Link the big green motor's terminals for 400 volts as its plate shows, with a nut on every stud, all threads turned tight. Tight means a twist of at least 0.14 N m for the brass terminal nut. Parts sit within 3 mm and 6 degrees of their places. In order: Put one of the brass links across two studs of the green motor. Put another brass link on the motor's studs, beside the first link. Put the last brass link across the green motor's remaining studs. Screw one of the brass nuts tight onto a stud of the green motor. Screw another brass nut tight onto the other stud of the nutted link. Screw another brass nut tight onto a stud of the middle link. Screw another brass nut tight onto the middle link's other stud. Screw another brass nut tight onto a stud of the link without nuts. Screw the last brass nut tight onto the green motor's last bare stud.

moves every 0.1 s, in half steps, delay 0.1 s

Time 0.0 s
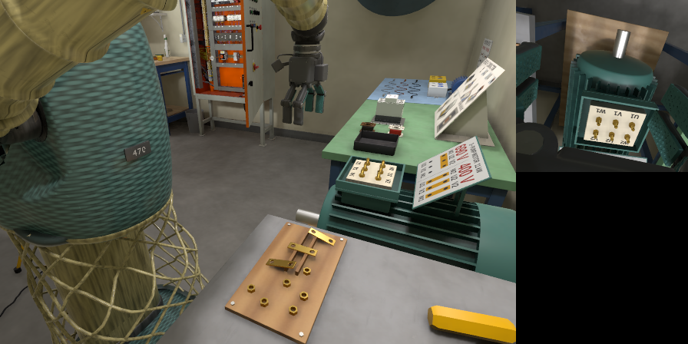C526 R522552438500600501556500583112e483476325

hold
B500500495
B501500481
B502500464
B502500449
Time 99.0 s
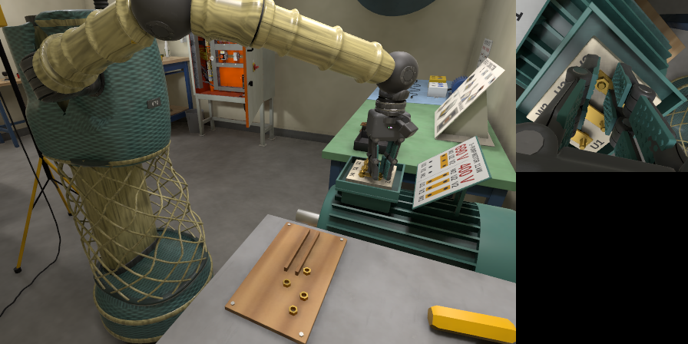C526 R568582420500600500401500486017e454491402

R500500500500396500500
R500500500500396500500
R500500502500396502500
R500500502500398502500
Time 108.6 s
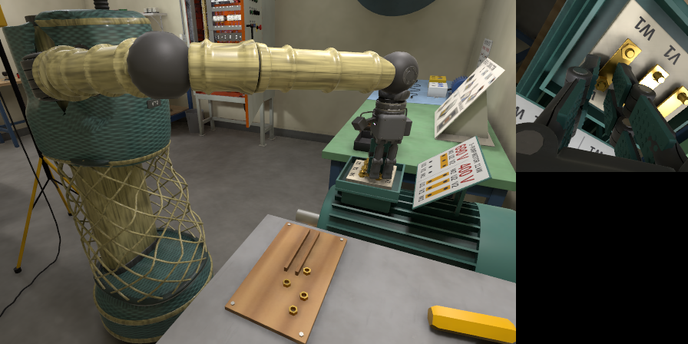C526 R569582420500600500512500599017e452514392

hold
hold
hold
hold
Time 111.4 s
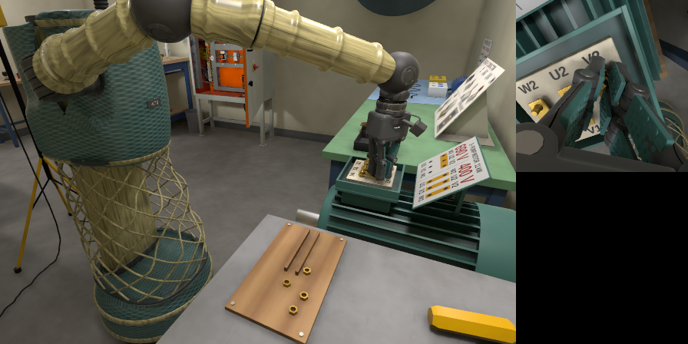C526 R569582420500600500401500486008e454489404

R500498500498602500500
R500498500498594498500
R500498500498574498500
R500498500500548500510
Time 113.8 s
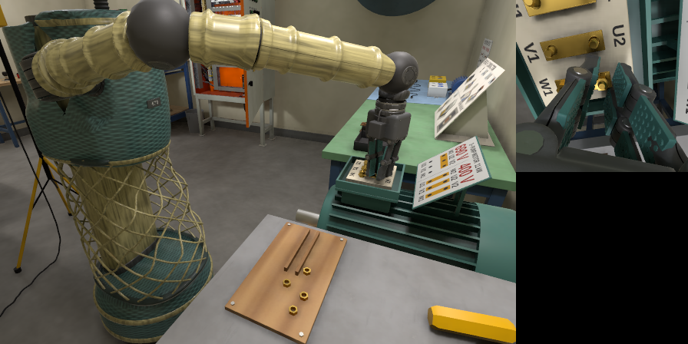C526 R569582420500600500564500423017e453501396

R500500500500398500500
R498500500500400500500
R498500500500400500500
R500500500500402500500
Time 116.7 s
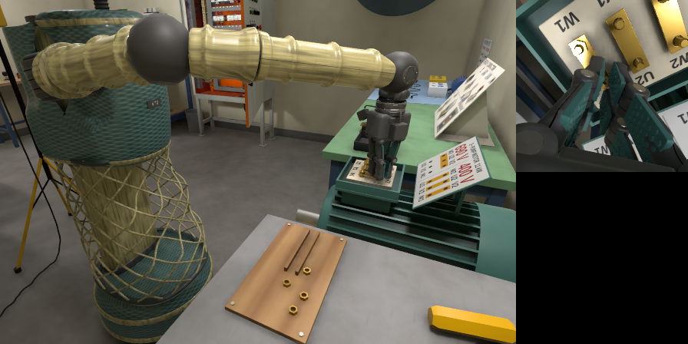C526 R569582420500600500600500506008e452508394

R500500500500602498500
R500500500500600498500
R500500500500600500500
R500498500500600500500
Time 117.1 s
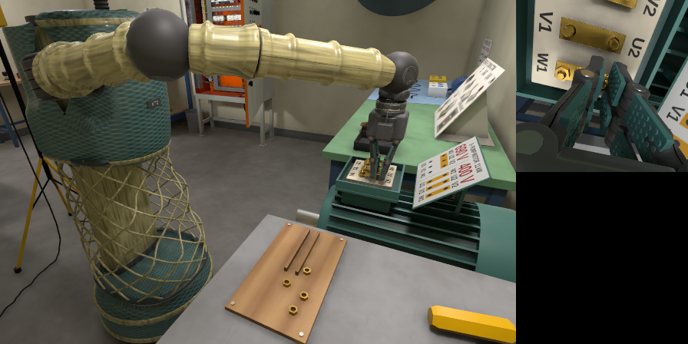C526 R569582420500600500575500434008e452505394

R500498500498602500500
R500498500498602500500
R500498500500602498500
R500498500500602498500
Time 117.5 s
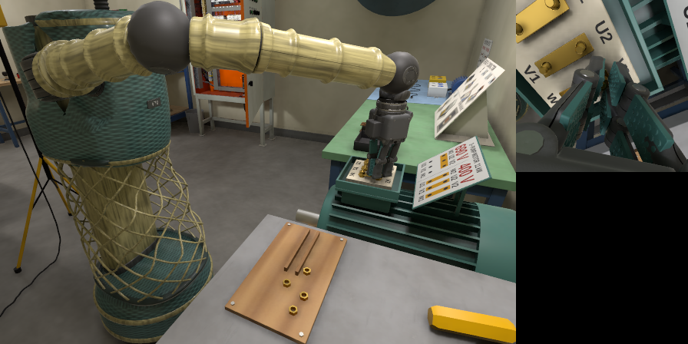C526 R569582420500600500507500400008e453502396

R500498500498602498500
R500498500498600500500
R500498500500600500500
R500498500500600500500
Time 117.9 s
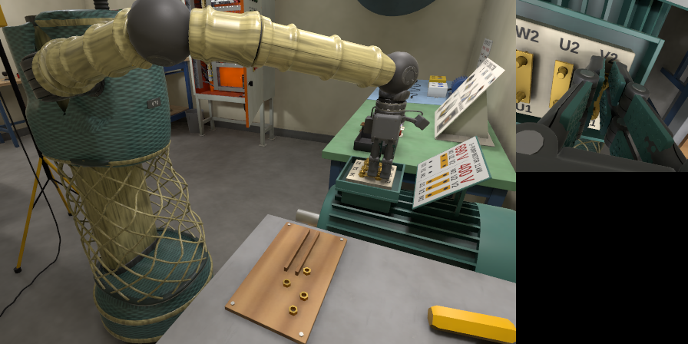C526 R569582420500600500435500424008e453499397

R500498500500600500500
R500498500498602498500
R500498500498602500500
R500498500500602500500
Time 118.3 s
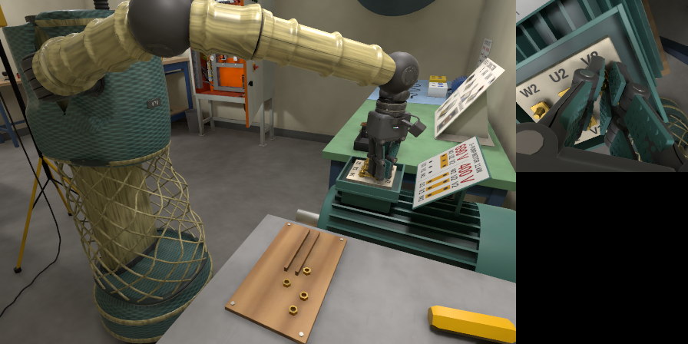C526 R569582420500600500402500480008e453496399

R500498500500586500500
R500498500500566498500
R500498500498538500500
R500498500498514500500
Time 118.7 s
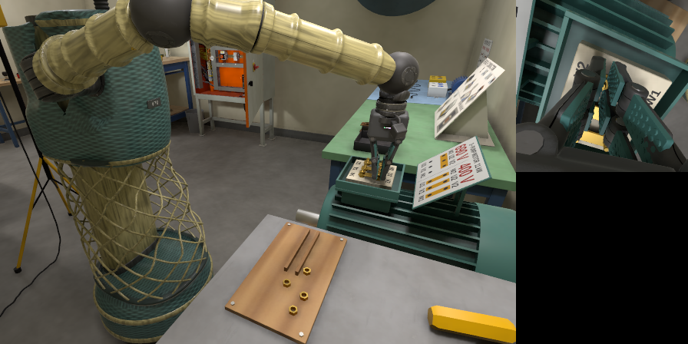C526 R569582420500600500411500546006e454492402

R500498500500504500500
hold
hold
R500498500500492500500
R500498500500482500512
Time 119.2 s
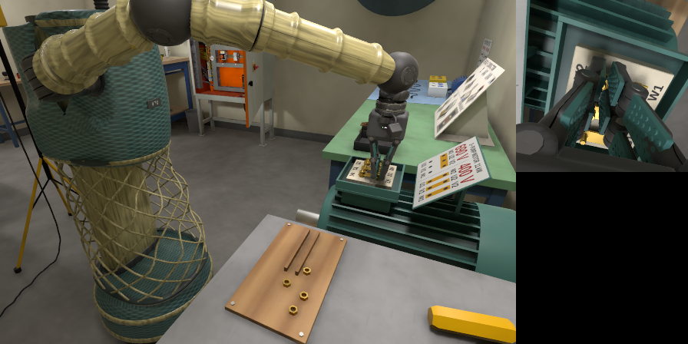C526 R569582420500600500412500547006e454492402

R500498500500484500500
hold
hold
hold
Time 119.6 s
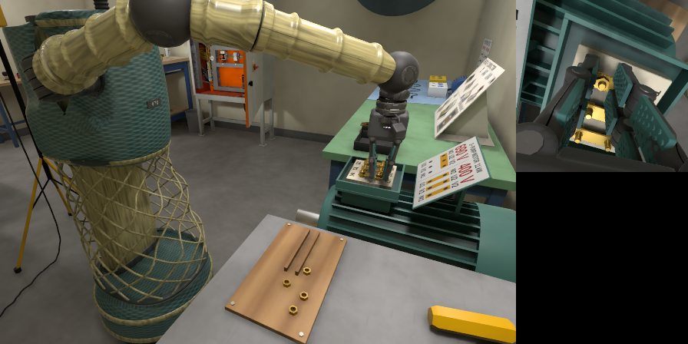C526 R569582420500600500408500540018e454492401

hold
R496478498500494500500
R490458492500484500500
R471460469500464500500
R449474445500446500516
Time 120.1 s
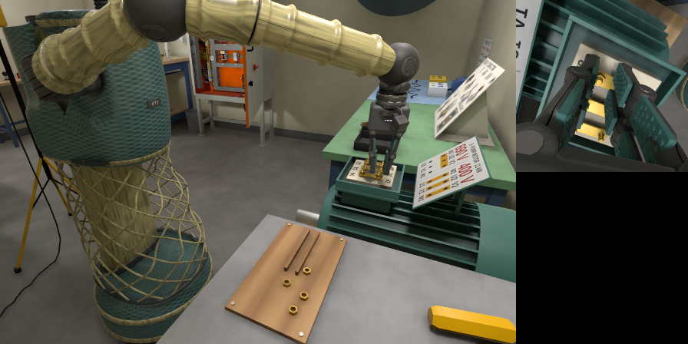C526 R567576418500600500405500531018e452490400

R435488427500434500500
R433496425500428502500
R433502429500422502500
R435506431500418502500
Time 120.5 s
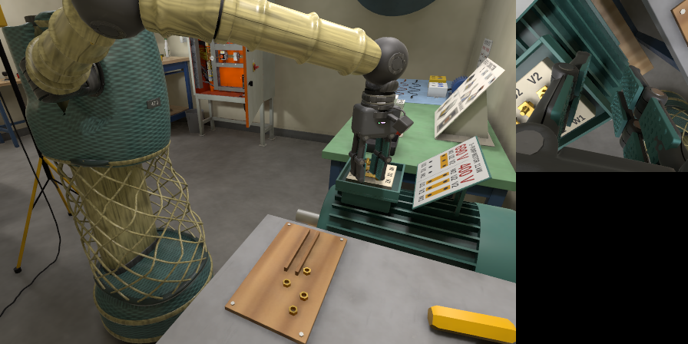C526 R553574403501600500402500480034e439488386

R435510429500416502500
R435512429500416502500
R435516429500414502500
R435520429500410502500
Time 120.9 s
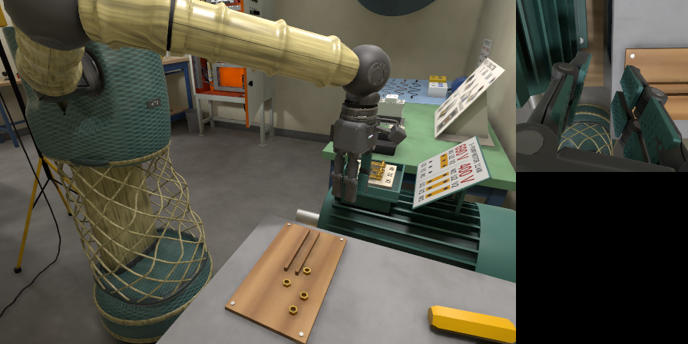C526 R537577385500600500440500420034e421492369

R435522431500410502500
R435520431500410502500
R435520431500412502500
R435520431500414502500
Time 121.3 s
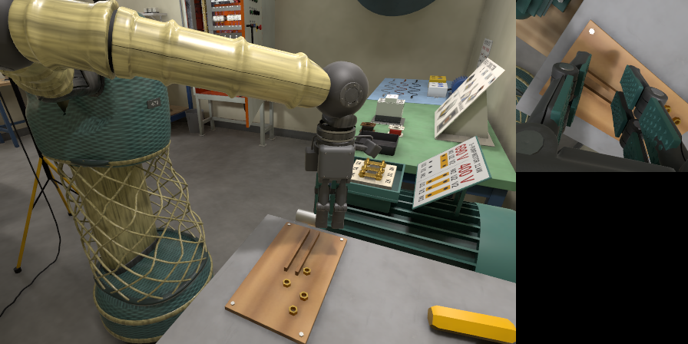C526 R522582369500600500505500400034e405497358

R437520431500416500500
R439520433502420500500
R445520441500424502500
R455520451500426502500
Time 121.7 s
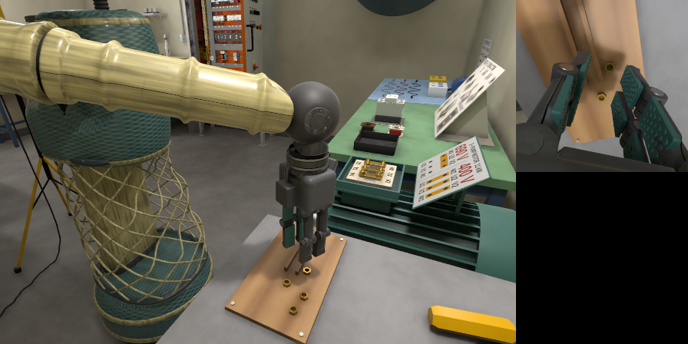C526 R509586354501600500562500422034e391502352

R471520469500432502500
R482520482498442500500
R492514492498466500500
R496506498
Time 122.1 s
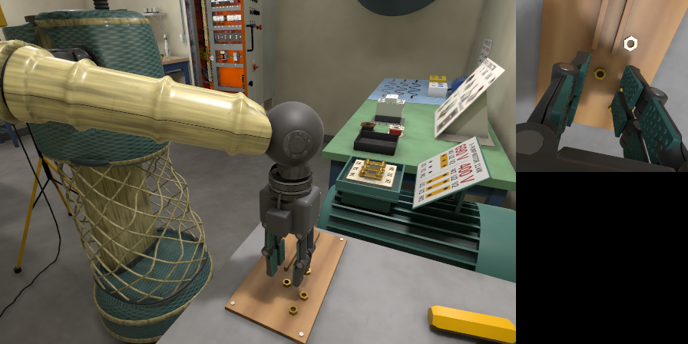C526 R504590349500600500588499452034e387505350

R498502500500498500500
hold
hold
hold
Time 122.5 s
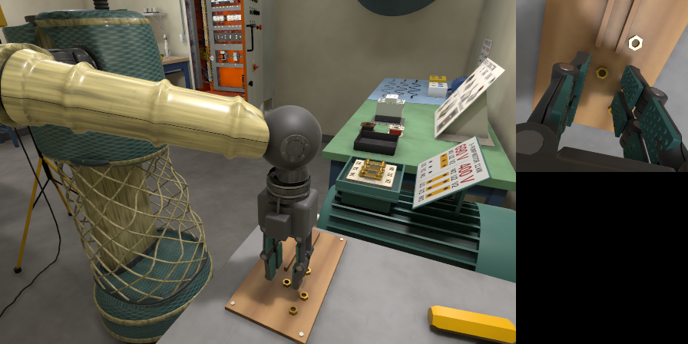C526 R504591349501600500589499454034e386506349

R500510504500500502484
R500520504
R500526502500500500500
R500524500
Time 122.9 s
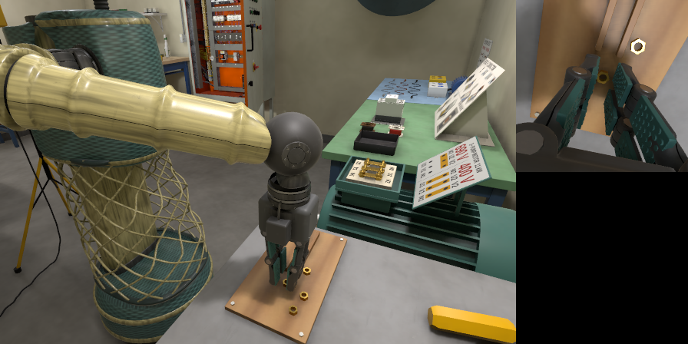C526 R504594349500600500589500454018e387506350

R500514502
R502504502
hold
hold
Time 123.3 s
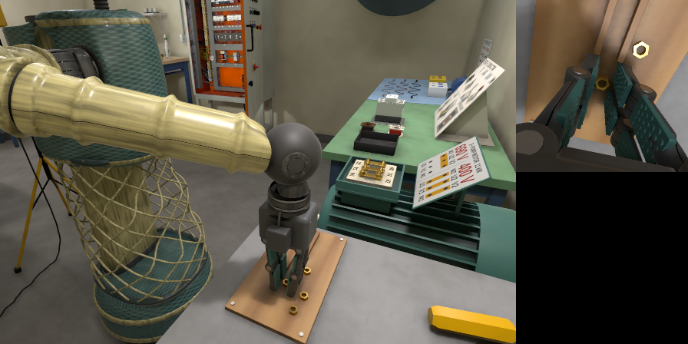C526 R504597349500600500589500454018e388508349

R500500502500500500482
hold
hold
R500498500
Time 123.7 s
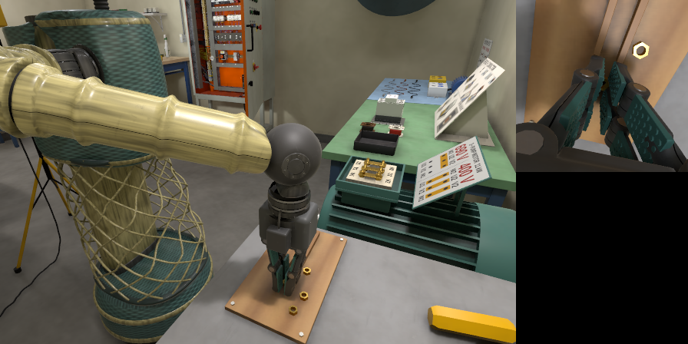C526 R504597349500600500589500454008e388508349

hold
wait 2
R504476508500494500500
R510452516500486500500
R529448543500474500500e520488508
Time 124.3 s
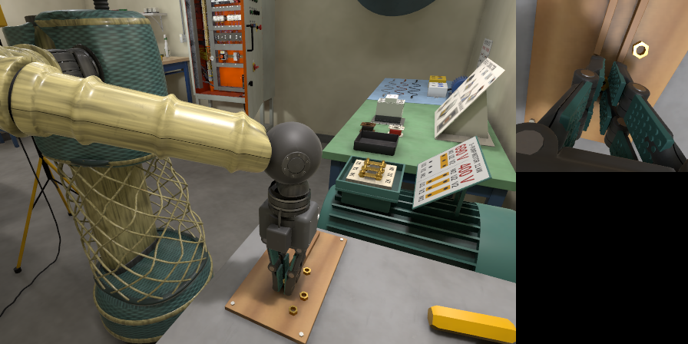C526 R504595349500600500590500456008e388507350

R549458571500462500500e544486517
R560472583498456502500e558488523
R562474585500452500500e565488527
R560476585500450500500e563490529
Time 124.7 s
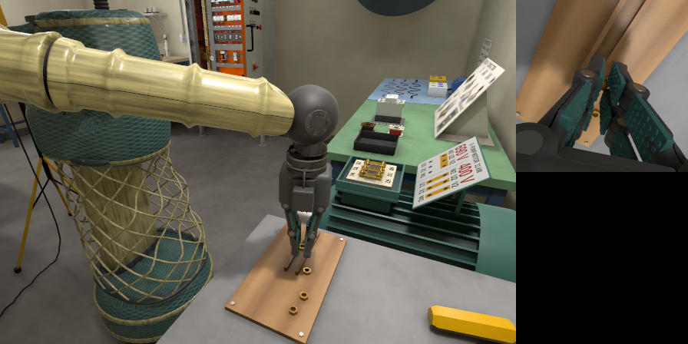C526 R515585365500600500599500485008e400503355

R560474585500448500500
R562478587500444500500
R562478585500444500500
R560476585500444500500
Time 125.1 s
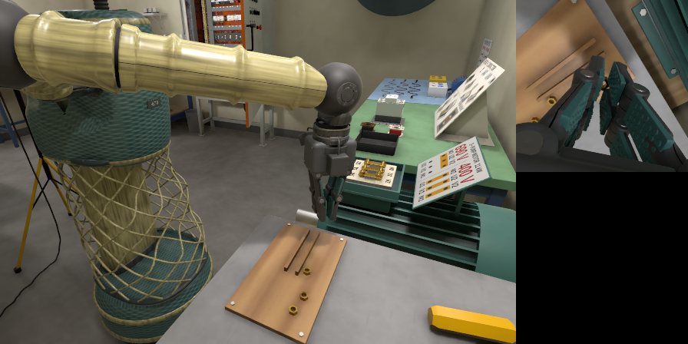C526 R527581381500600500598500521008e411502360

R560476585502442500500
R560478585502442500500
R562480587500442500500
R560484585500444498500
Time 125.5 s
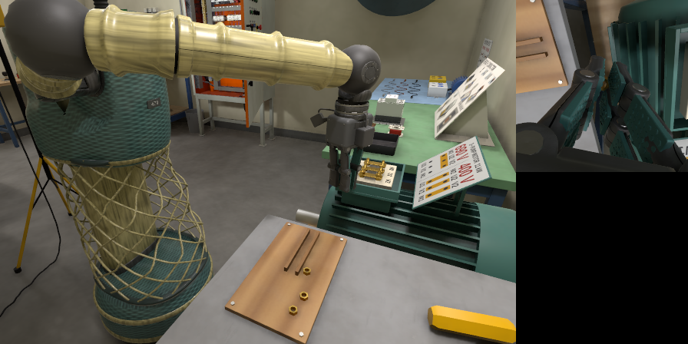C526 R541576400499600500579500561008e426501370

R562486587500444498500
R560490585500446500500
R558494581500448500500
R551498571500452498500
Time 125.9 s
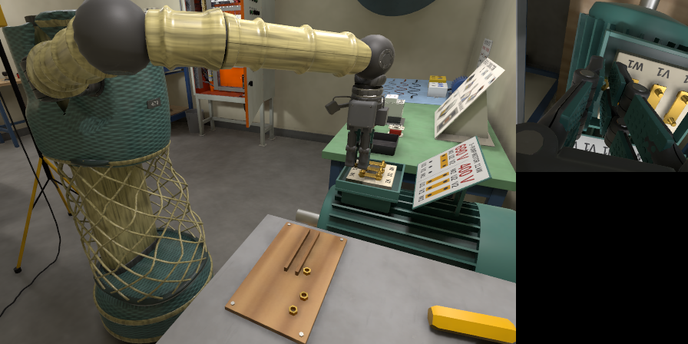C526 R556573421499600500542500591008e444502386

R541504559500454498500
R527510541500456498500
R518518524500462500500
R508518510500478500500
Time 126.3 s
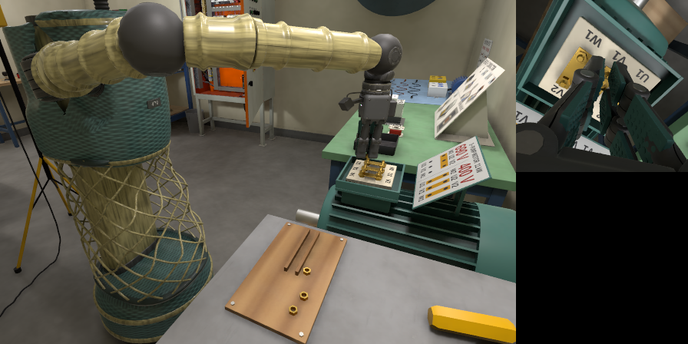C526 R564574433500600500508500600008e452505393

R502516502
R498510500
R498506500
hold
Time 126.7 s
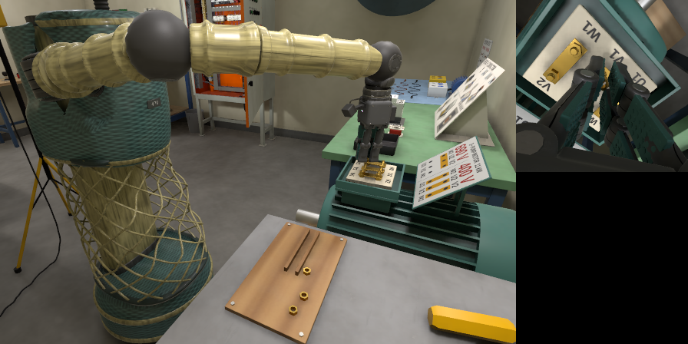C526 R565577433500600500502500600008e452507393

hold
hold
hold
hold
R500500500
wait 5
R498504500
R498506500
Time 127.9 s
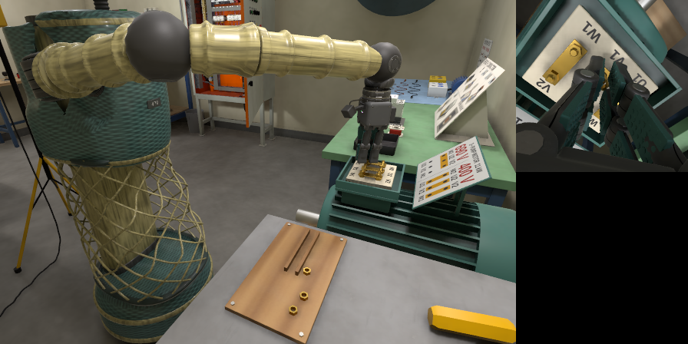C526 R565578433500600500502500600008e452507393

R500506502
R500506502
R500506500
R500506500
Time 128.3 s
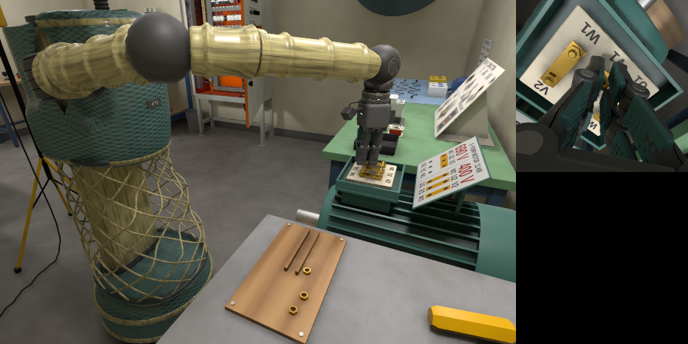C526 R564579433500600500502500600008e452508393

R500508500
R500508502
hold
hold
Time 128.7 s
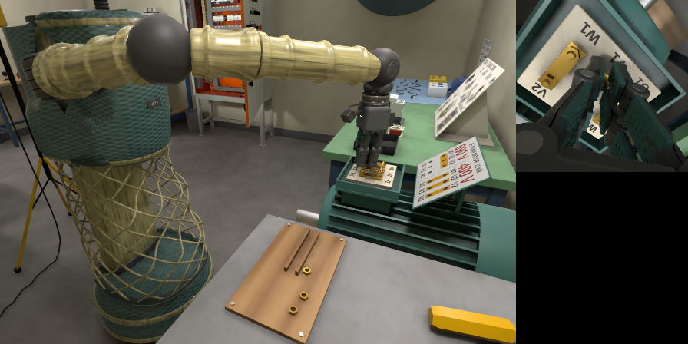C526 R565581433500600500502500600008e452508393

R500504500500542500500e500486504
R500504500500584500500
R500504500500598500500
R500504500500600500500
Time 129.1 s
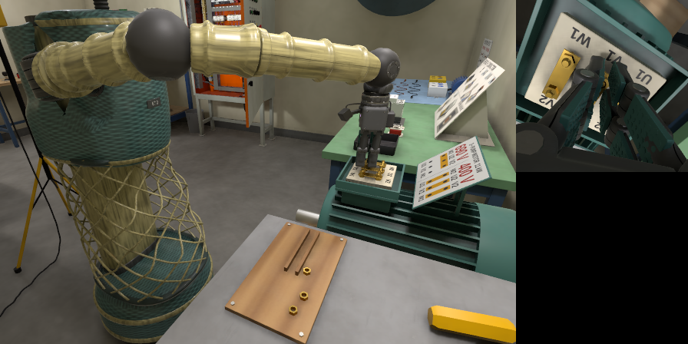C526 R565581433500600500532500595008e452506394

R500504500500600498500
R500504500500598498500
R500504500500602500500
R500504500500604500500
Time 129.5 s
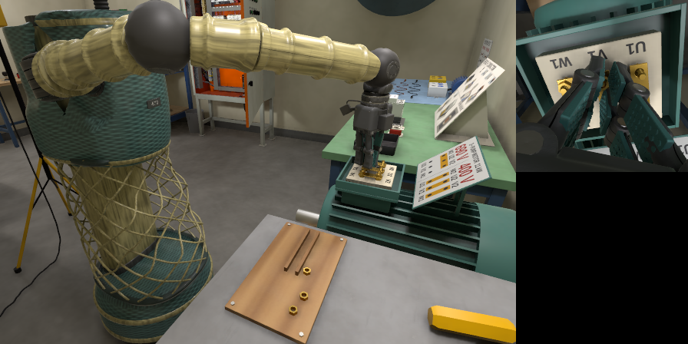C526 R565581433500600500593500538008e452502395

R500502500500604500500
R500502498500604500500
R500502500498604500500
R500502500498604500500e502474514
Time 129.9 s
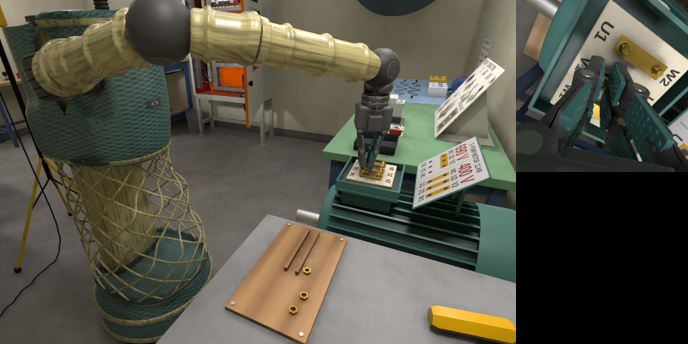C526 R565581433500600500592500460008e453498397

R500502500500604498500
R500502500500604498500
R500502498500604500500
R500502498500604500500
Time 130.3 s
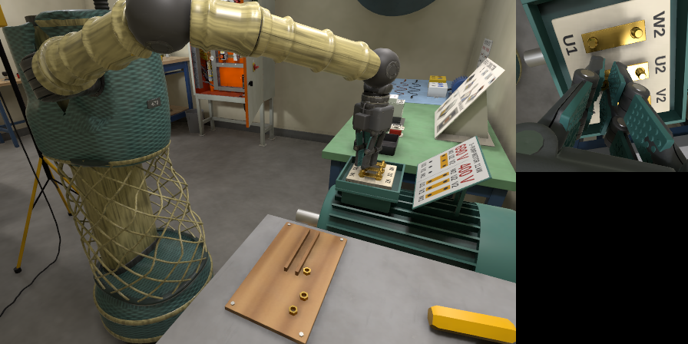C526 R565581433500600500535500406008e453493400

R500502500498604500500
R500502500498604500500
R500502500500604498500e502470518
R500502498500604498500
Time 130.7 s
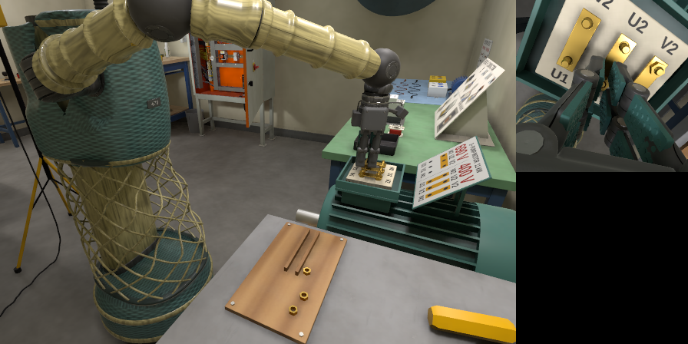C526 R565581433500600500457500410008e453488403

R500502498498602500500
R500502498498602500500
R500502500498604500500
R500502498500606500500
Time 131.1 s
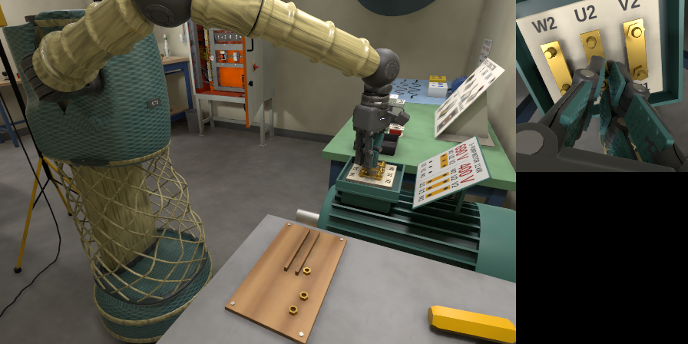C526 R565581433500600500406500467008e454482408

R500502498500608500500
R500502498498594500500e505472532
R500502498498572500510
R500502498498544500509
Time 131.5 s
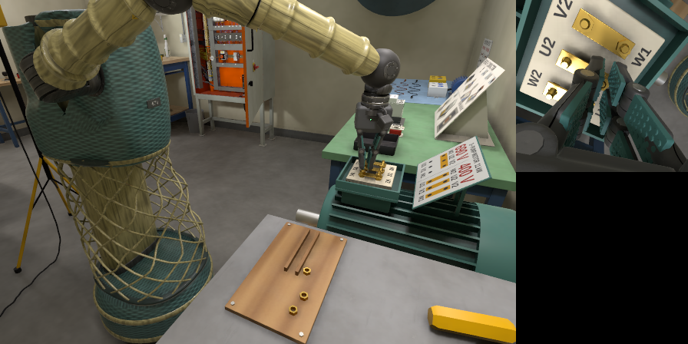C526 R565581433500600500408500539008e455477413

R500500498498518500500
hold
R500498502
R500500502500470500500
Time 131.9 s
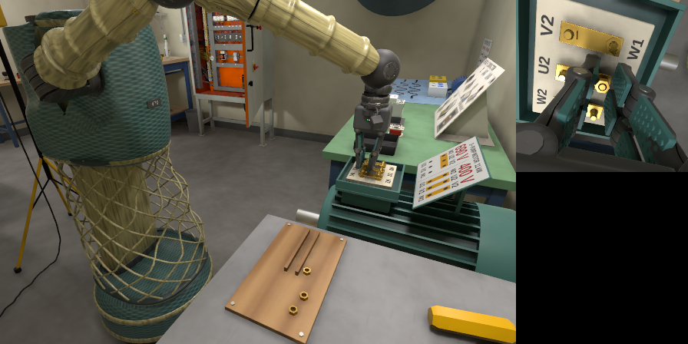C526 R564581433500600500414500552017e455476414

R500500500500426500500
R500500500500400502500
R500502502500390502500
R500500502500392500500
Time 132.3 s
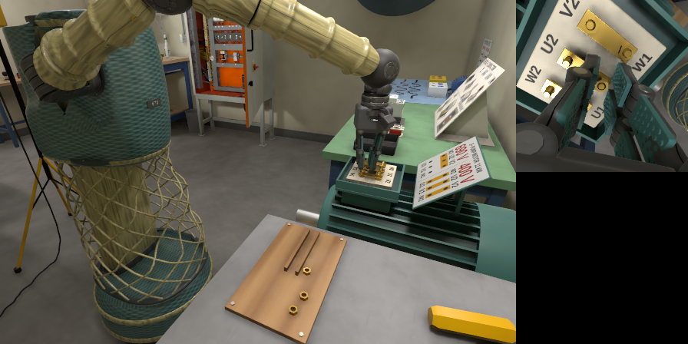C526 R565581433500600500400500496017e455482409

R498500500500394500500
R500500500500398502500
R500502500500396502500e498524484
R500500502500396500500
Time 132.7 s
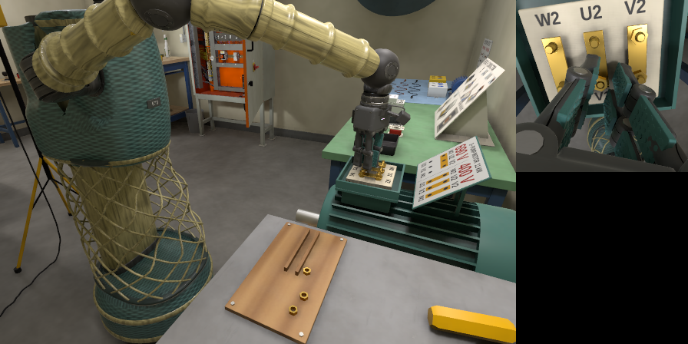C526 R565582433500600500434500425017e454487404

R500500502500398500500
R500500500500396502500
R500500500500396502500
R500500502502396500500
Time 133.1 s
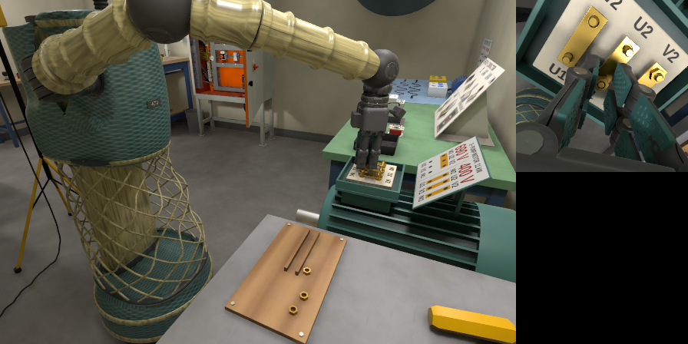C526 R565581433500600499507499400017e453493400

R498500500500396500500
R500500498500396500500
R500502502500396502500
R500502502500396502500e500532488
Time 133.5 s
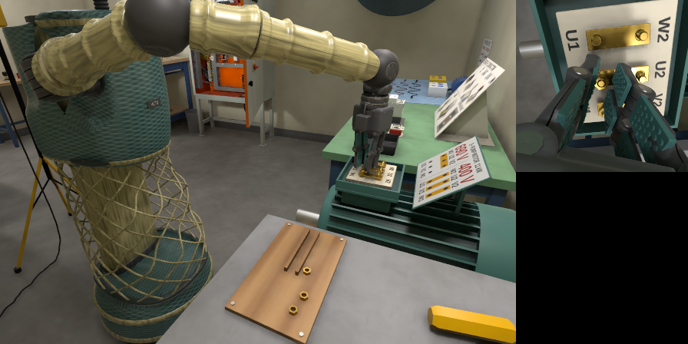C526 R565581433501600500570500428017e452497397

R500500502500396500500
R500500500500396500500
R500500500500400500500
R500502502500400502500
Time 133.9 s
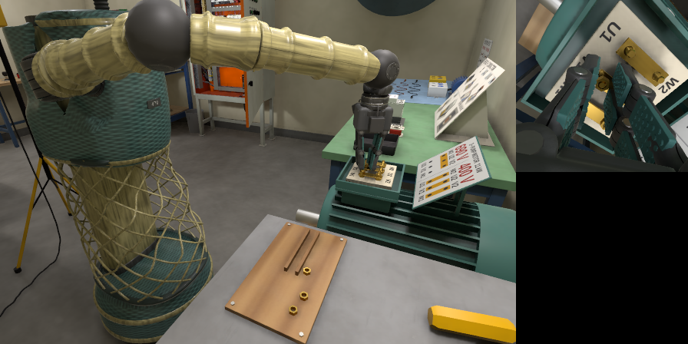C526 R565581433500600500599500510017e452503395

R500500498498402502500
R500500500500402500500
R500500502500400500500
R500500502500400500500
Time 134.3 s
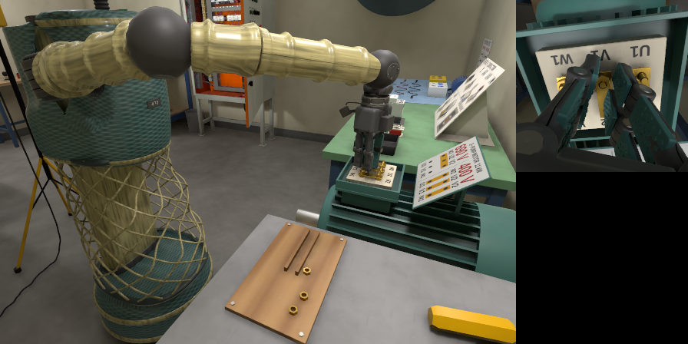C526 R565582433500600500565500576017e452507394

R500500502500408502500e498522494
R500500500500426502500
R500500500500448500500
R500500500500474500500
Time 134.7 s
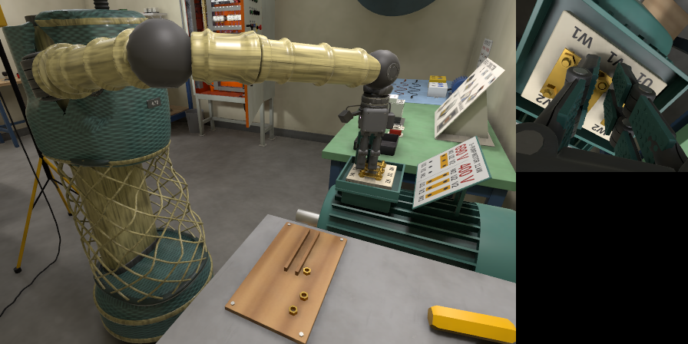C526 R565582433500600500508500600017e452510393

hold
hold
R500498502500502500483
hold
